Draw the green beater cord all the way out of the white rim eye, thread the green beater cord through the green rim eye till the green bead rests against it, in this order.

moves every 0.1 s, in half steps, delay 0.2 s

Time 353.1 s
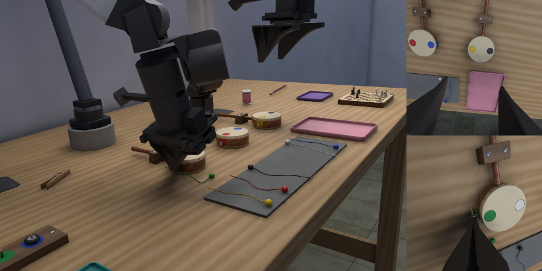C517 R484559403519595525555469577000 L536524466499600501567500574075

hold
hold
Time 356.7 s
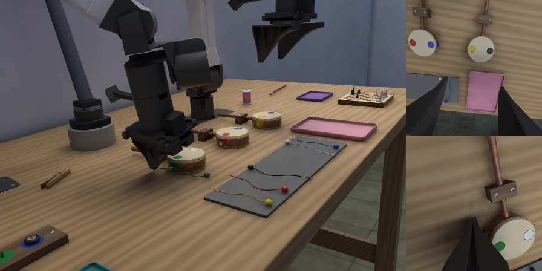C517 R473561410509598520563479575001 L536524466499600501567500574075

R440500501484510521500
R456502501488506513500
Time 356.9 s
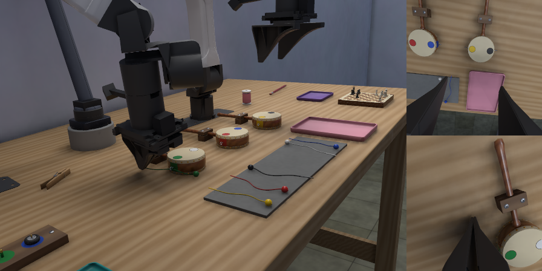C517 R467561411501599514568489573001 L536524466499600501567500574075

R473502502
R481502503497502500500
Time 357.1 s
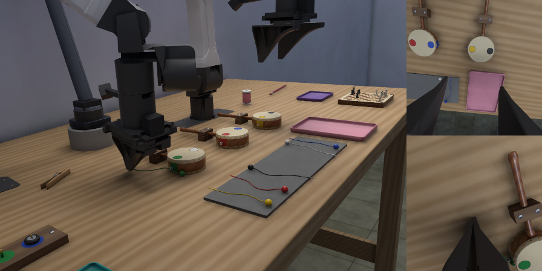C517 R462561411494599509571497571001 L536524466499600501567500574075

R486502502
hold
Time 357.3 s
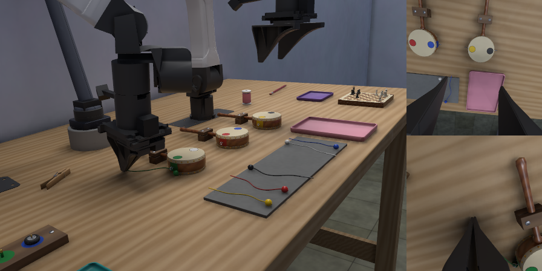C517 R460562412493599508571499571001 L536524466499600501567500574075

R496500501
hold
